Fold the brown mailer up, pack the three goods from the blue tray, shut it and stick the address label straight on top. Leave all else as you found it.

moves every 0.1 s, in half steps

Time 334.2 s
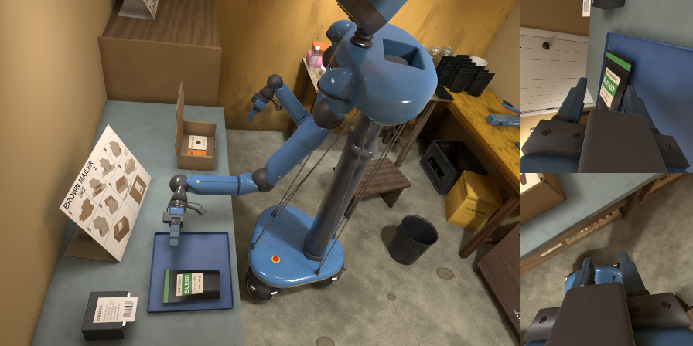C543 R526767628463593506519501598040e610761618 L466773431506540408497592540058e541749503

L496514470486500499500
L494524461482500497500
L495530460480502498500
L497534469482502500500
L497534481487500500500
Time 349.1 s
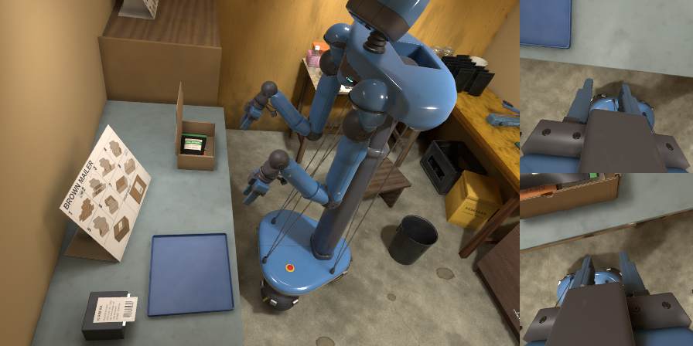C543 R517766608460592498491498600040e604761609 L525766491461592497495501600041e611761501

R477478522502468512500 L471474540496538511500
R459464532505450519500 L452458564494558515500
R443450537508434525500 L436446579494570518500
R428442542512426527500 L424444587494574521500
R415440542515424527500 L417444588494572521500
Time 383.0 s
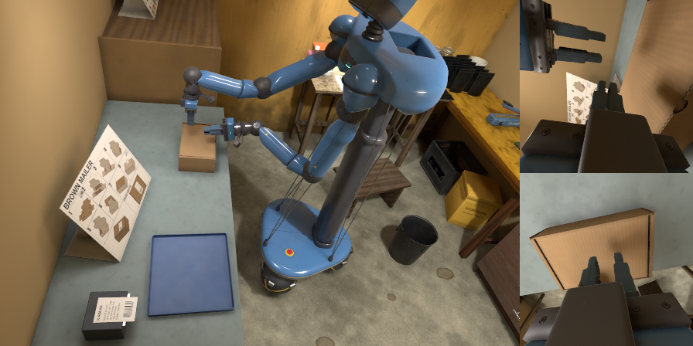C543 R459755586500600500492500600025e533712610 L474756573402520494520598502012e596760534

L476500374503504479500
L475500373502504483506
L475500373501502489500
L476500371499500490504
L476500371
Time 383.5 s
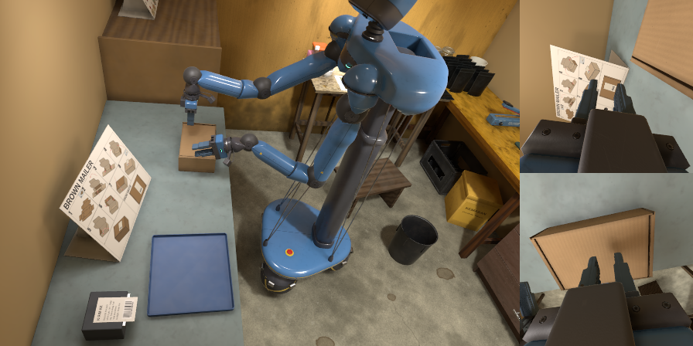C543 R459755586500600500492500600025e533713610 L467756537406533497533595502028e599761528

L473500371499498496504
L475502370496496495500
L475502370495496497503
L473504371495496497500
L473506371495496494503
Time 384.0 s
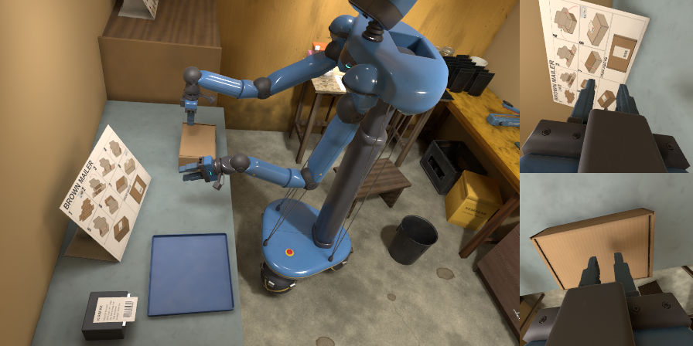C543 R459755586500600500492500600025e533713610 L460757501407536493536593500038e591759523

L475510370498498491500
L475514370498498488500
L476514371500500487500
L476516374500502484504
L476516377503502482500
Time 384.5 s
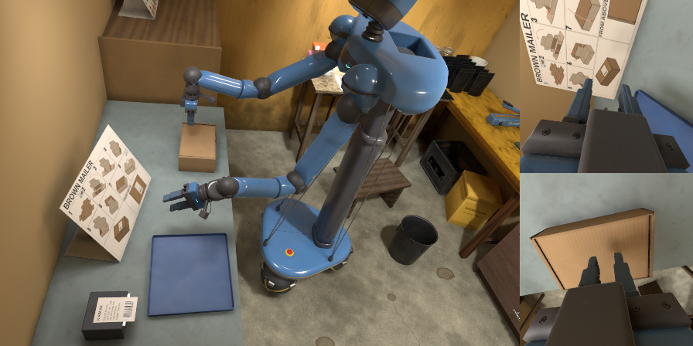C543 R459755586500600500492500600025e533713610 L453761466412547494547588499042e575753509

L478516386505504481500
L484512409503504482500
L490508438504502486500
L496502470504500492500
hold
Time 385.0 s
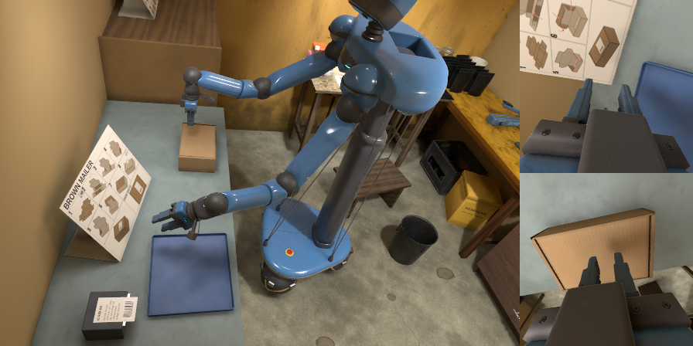C543 R458755586500600500492500600025e533713610 L450764448418557498557582502042e563743494

L501500502
hold
hold
B501506501
B502518504
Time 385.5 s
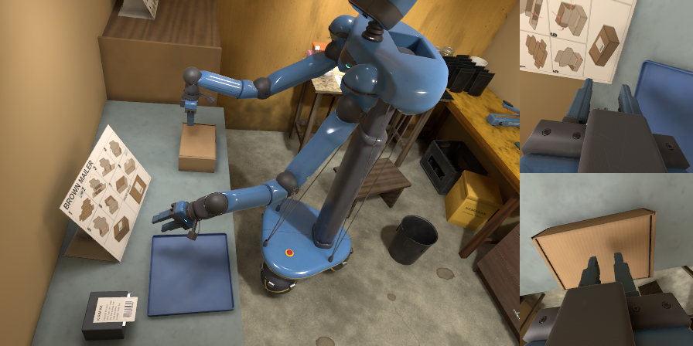C543 R458755585500600499492501600025e533712609 L450763447418557498557582501042e563743494

B504531507
B505542510
B506550512
B506555514
B507557514
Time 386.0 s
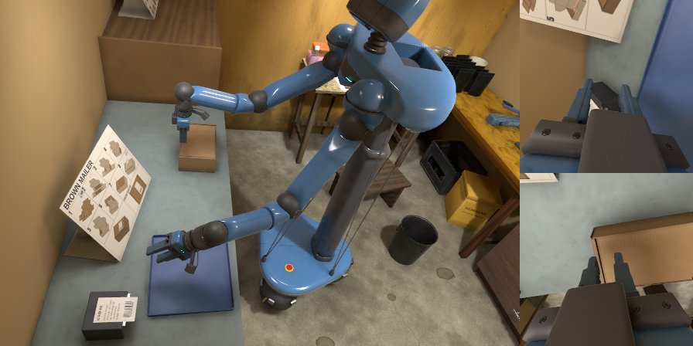C543 R455755550500600500487500599025e529713582 L452764412418557494557582504042e563743468

B507555513
B506551512
B505545511
B504537509
B503526507
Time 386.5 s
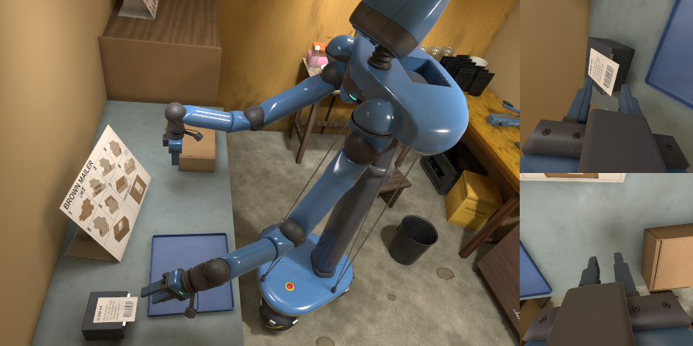C543 R453755518500600500483500599025e525712550 L456764380419557491557582507042e564743438

B502513504
hold
hold
hold
hold
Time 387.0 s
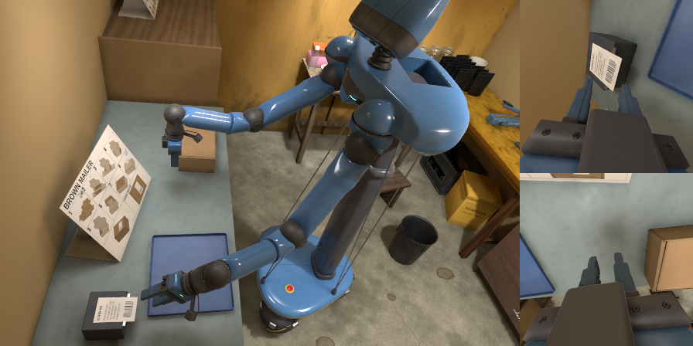C543 R453755517500600500483500599025e525712547 L456763379419557490557582507042e565743435

hold
hold
hold
hold
hold
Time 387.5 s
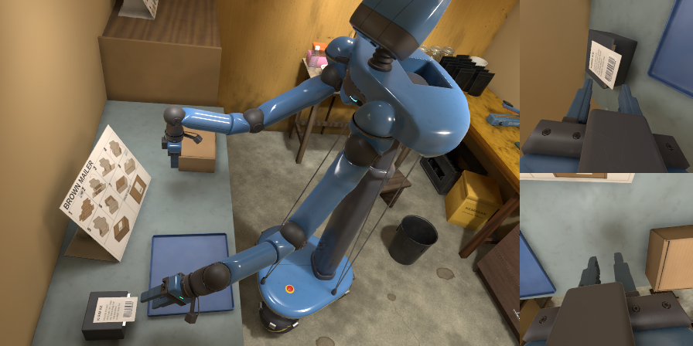C543 R453755516500600500483500599025e525712546 L457764378419557491557582507042e565743434

hold
L496518498499500506500
L490536498499502514500
L480546498498500517500
L469542497497498518500
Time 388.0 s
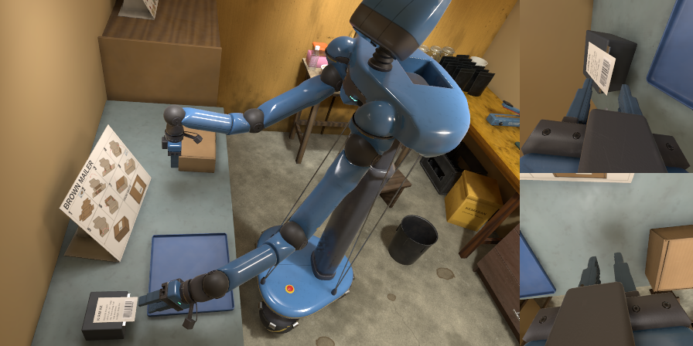C543 R453755516500600500483500599025e525712547 L453771378413549490549587506042e565743435

L462528495497500515500
L462512495499500508496
L465498495
L475494498
L486494499
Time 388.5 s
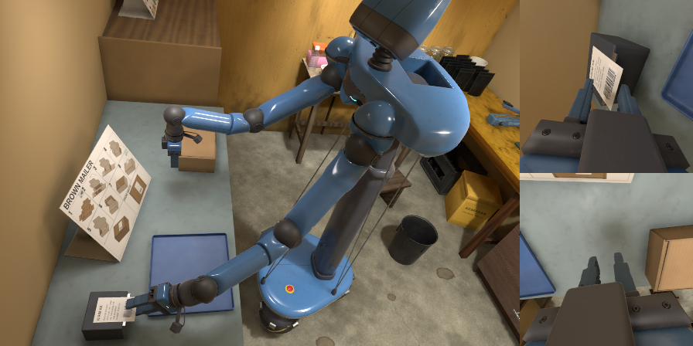C543 R453755516500600500483500599025e525712547 L444774376411544490544590505038e559738432

L496496501498500501496
hold
L500500500500500500496
hold
L502498499500500500496
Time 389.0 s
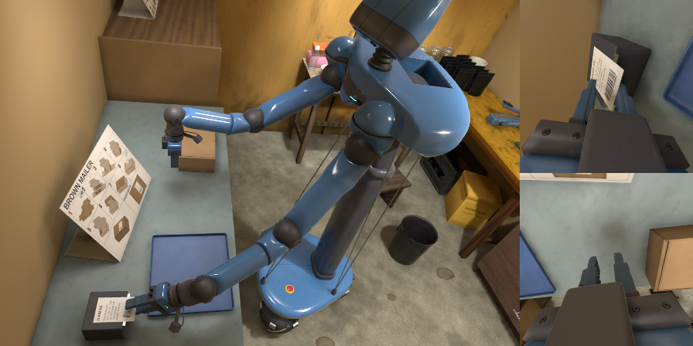C543 R453755516500600500483500599025e525712547 L444774376411544490543590505028e558737432

hold
L501498502500500500496
hold
L500500500500500500496
hold
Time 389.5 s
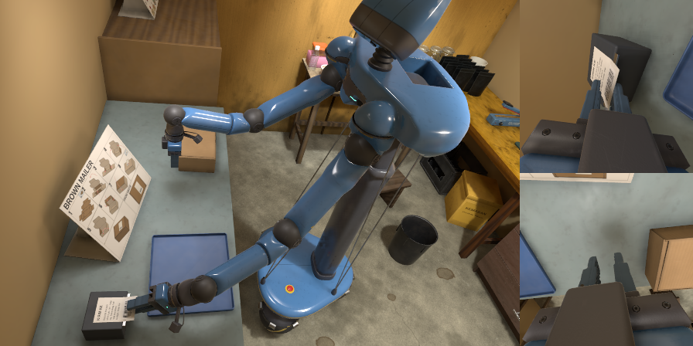C543 R453755516500600500483500599025e525712547 L444773376411544490543590505019e559738432

L500500500500500500496
hold
L501498502500500500496
hold
L500500500500500500497
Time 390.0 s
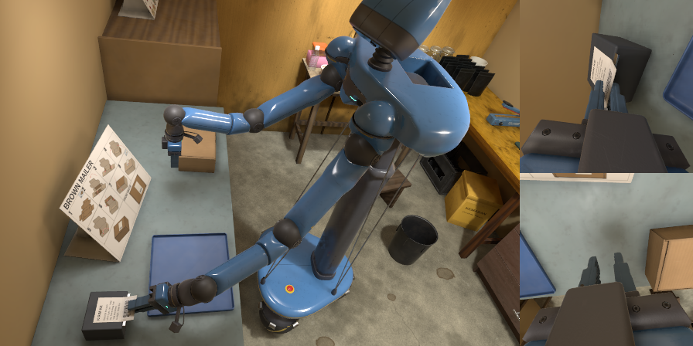C543 R453755516500600500483500599025e525712547 L444773376411544490543590505007e559738432

L500500500
L500498500500500500497
hold
hold
hold
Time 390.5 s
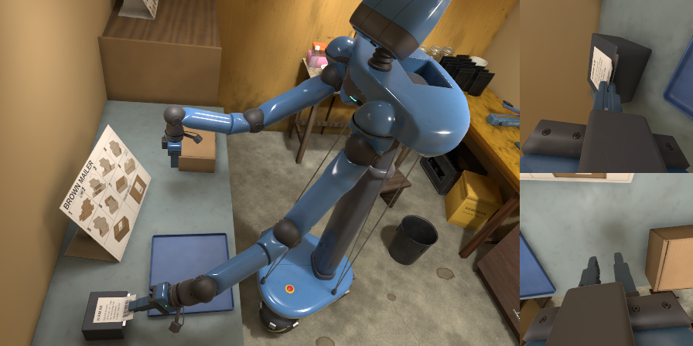C543 R453755516500600500483500599025e525712547 L444773376411544490543590505000e559737432

L506480501500500503500
L511460501499500508500
L515450503497500513500
L515444503496500517500
L518442500498500520500
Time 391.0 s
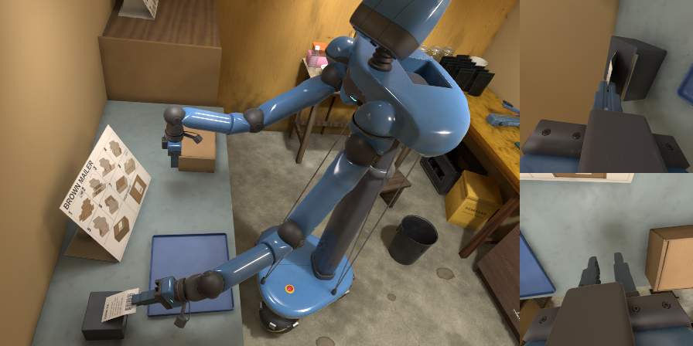C543 R453755516500600500483500599025e525712546 L447762377407534489534594503000e563741434

L521444503499500521500
L528458524497498518500
L535478549495496512500
L532490572496496508500
L522494586498496504500
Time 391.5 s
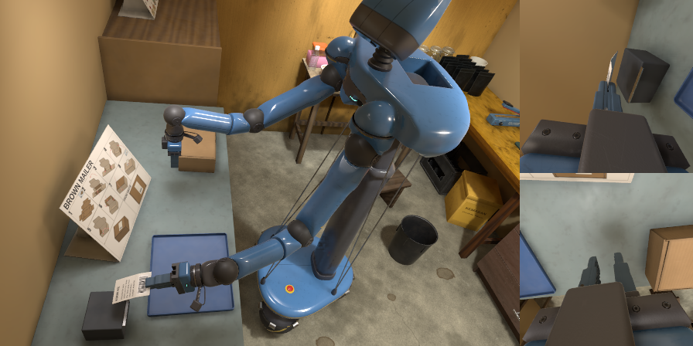C543 R453755516500600500483500599025e525712546 L455754389404522485522597501000e573751444

L513498593498496501500
L510500596
L509500599500498503500
L509500602
L508500603501502502500
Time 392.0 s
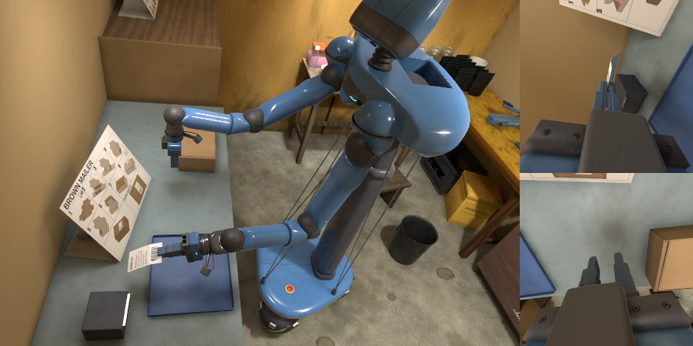C543 R453755516500600500483500599025e525712546 L458754416404521483521598501000e584757459

L509498604
L510500609503502503500
L510500612503504503500
L511500613501506502500
L514498613501506502500
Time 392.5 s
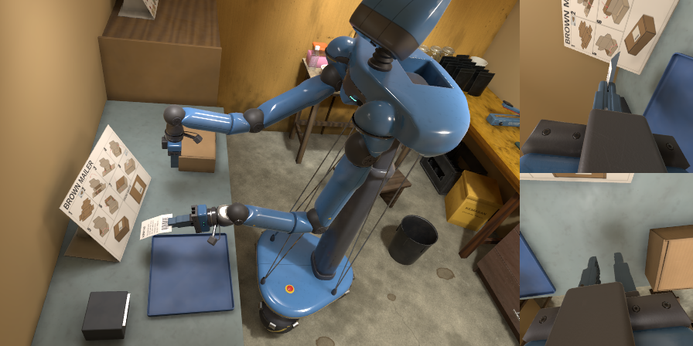C543 R453755516500600500483500599025e525712547 L460754446403520486520598502000e593760467

L515500615503506500500
L516502617503506500500
L516500617502506499500
L518502615
L518502615500502500500
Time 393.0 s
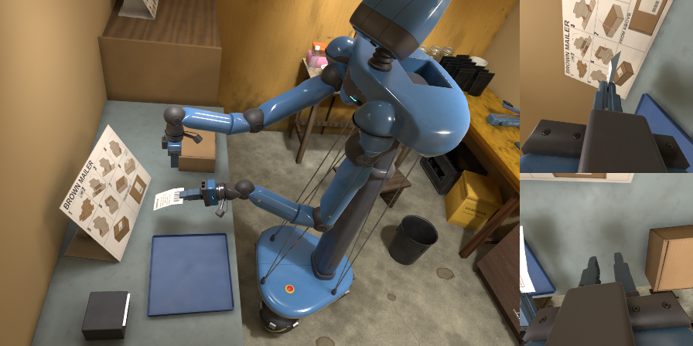C543 R453755516500600500483500599025e525712547 L465755478403521490520598503000e599761471

L516504617500502503500
L516504617499498506500
L517504614499496506500
L516504609499494508500
L515504602499494511500
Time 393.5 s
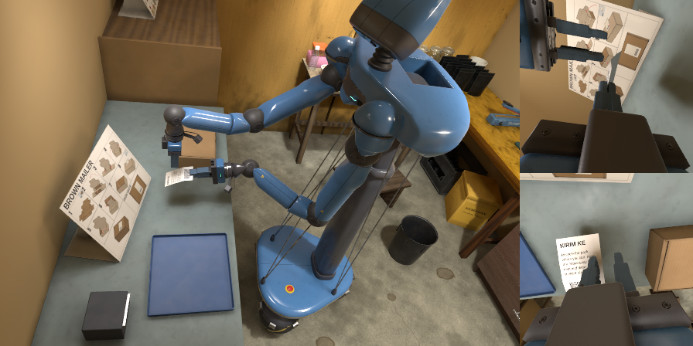C543 R453755516500600500483500599025e525712547 L469756509402514487514599502000e596760476

L511502582497494513500
L508500556498496510500
L505500527
L502500509
L500500500500500500500
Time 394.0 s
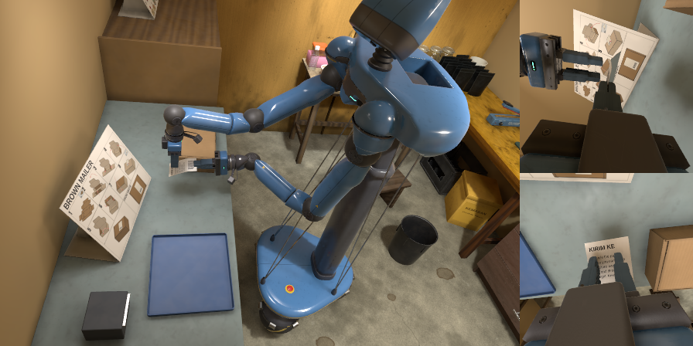C543 R453755516500600500483500599025e525712547 L471756520402509484509600501000e592759481

hold
hold
hold
B499494499
B498484497
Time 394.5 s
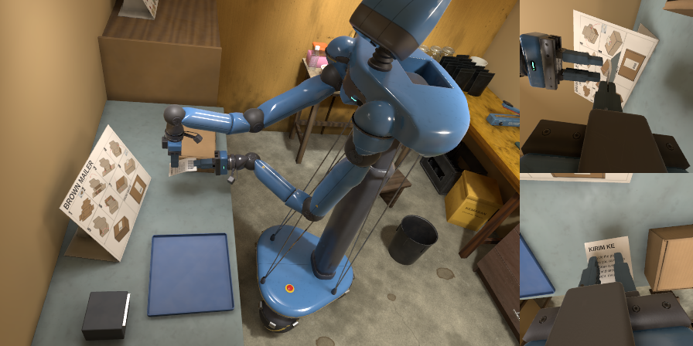C543 R453755517500600500483500599025e525712547 L471756521402509484509600502000e592759482

B497472494
B495463492
B494455490
B493449489
B493446488
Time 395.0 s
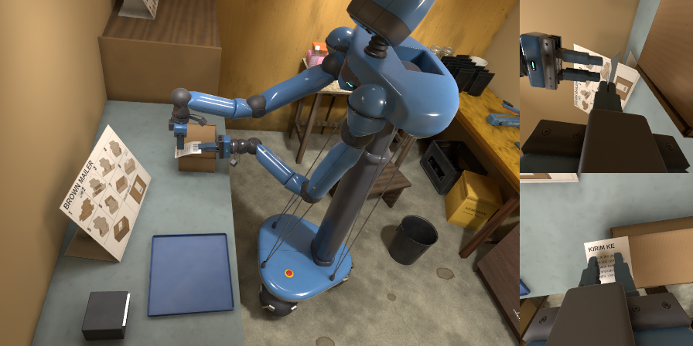C543 R454755548500600500487500599025e527712572 L472756550401509488509600501000e592759504

B493446489
B494449489
B494453490
B495460491
B496469493
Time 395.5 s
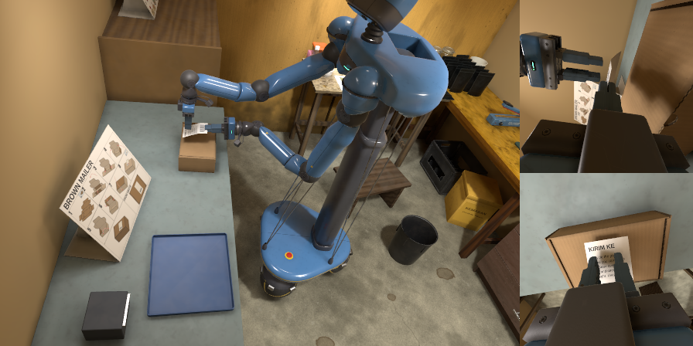C543 R457755581500600499491501600025e531713603 L475756583401509491509600500000e593759532

B497479495
B498490497
hold
hold
hold
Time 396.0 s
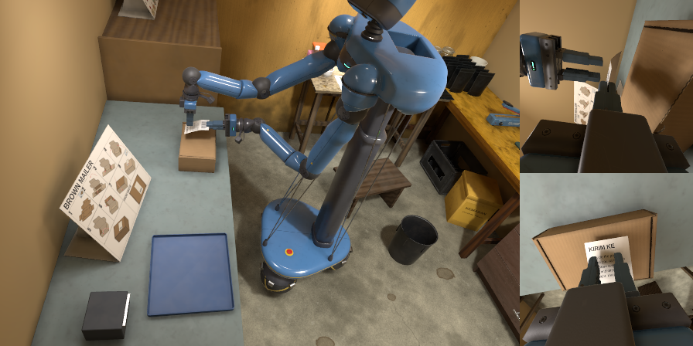C543 R458755585500600500491500600025e532713609 L476756586401509492509600501000e594759538

hold
hold
hold
hold
hold
